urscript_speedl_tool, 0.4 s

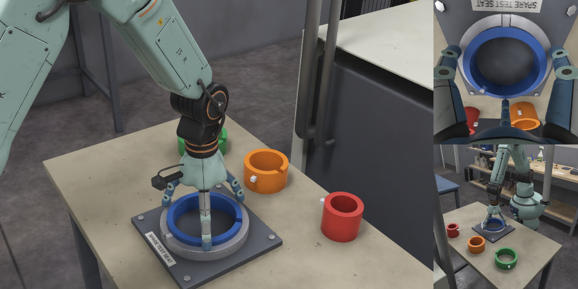R -27 636 721, 1 100 0, -7 0 100, 142, tips 0 -86 144, 74 41 145, -74 42 145. Camera 1539, 0 55 83, 100 0 0

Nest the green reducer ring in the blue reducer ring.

speedl(in_tool([0.000, 0.008, -0.048, 0.00, 0.00, -0.02]), a=5)
rq_move(0)
set_thumb([0.000, 0.003, 0.001])
set_index([0.000, 0.000, 0.000])
set_middle([0.000, 0.000, 0.000])
